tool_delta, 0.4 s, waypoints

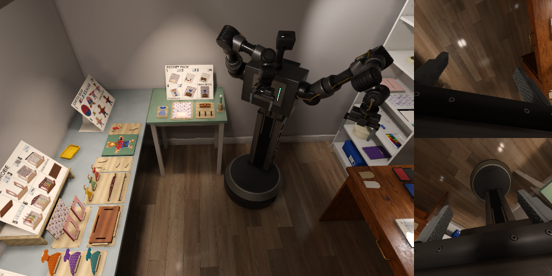R 316 869 1145, 0 100 0, -82 0 57, 110. L 686 782 819, 0 100 0, 82 0 -57, 110. Base. Camera 1318, 0 71 71, 100 0 0

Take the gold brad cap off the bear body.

R502502500500500500500 L498497500500500500500 B610490390
